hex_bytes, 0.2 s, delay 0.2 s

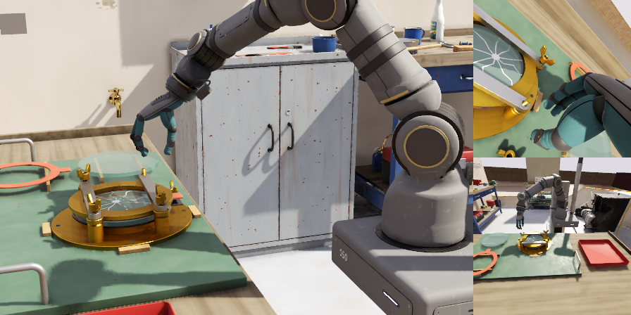R -161 360 1268, 0 100 0, -100 0 -5, 30, tips 13 18 104, 18 61 106, 3 61 105. Base. Camera 476, 0 29 96, 100 1 0

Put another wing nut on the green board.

9079A47EE80B7E9925A02800800800800800800800800800800800800
